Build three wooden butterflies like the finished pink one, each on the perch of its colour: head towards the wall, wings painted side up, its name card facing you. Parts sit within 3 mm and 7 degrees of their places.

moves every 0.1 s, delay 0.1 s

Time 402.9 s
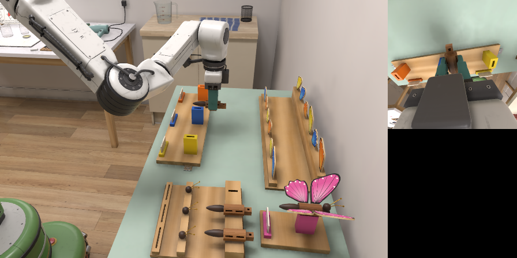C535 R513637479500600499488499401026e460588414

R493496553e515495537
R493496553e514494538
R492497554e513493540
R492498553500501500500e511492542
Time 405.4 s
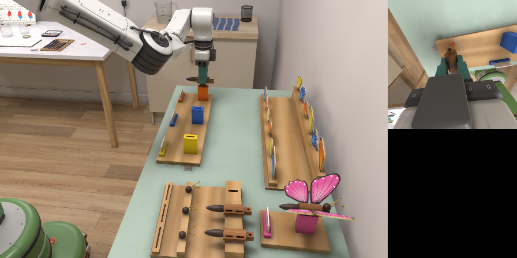C535 R507641532499600500486500401026e470582455

R500506500
R500507500
R500506500
R500503500
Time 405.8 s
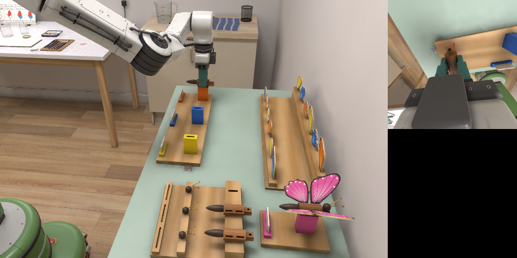C535 R507644532499600500486500401026e469583455

R499501500
hold
hold
R499501500500500500512
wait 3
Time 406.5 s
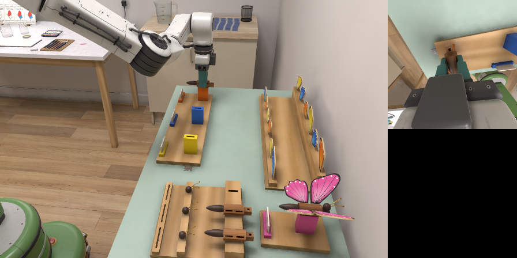C535 R507645532500600500486500401026e469583455

R500500500
hold
R500495500
R500488500
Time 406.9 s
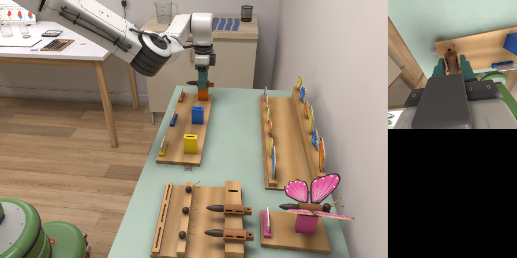C535 R507646532500600500486500401038e469583455

R500480497
R501474492500500500503e507493489
R502475481e506496480
R504483465e501503469
